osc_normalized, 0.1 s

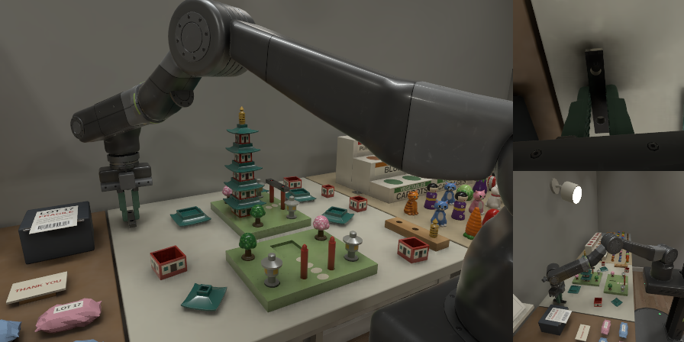R 733 335 24, 0 0 -100, -4 -100 0, 15. Base. Camera -72 392 333, 86 -43 -26, -45 -89 -2

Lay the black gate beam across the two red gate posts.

[-0.100, -0.060, 0.060, 0.000, -0.002, -0.077, 0.82, 0.000, 0.000, 0.000]
